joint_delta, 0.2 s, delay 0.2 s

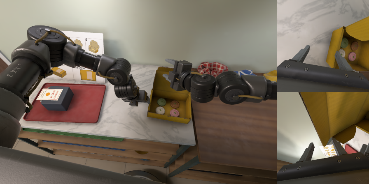R joints 80 33 -103 120 -3 -53 17, 587 -27 254, 76 53 -37, -44 0 -90, 60. L joints 84 20 -113 108 -52 -32 -7, 511 80 66, 35 -22 -91, 0 -97 23, 85. Torso joints 823. Base. Head 11 53. Camera 121 15 670, 59 11 -80, 19 -98 0

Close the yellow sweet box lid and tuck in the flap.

R522544510453577687407500 L497480492479482508505499 B500500500
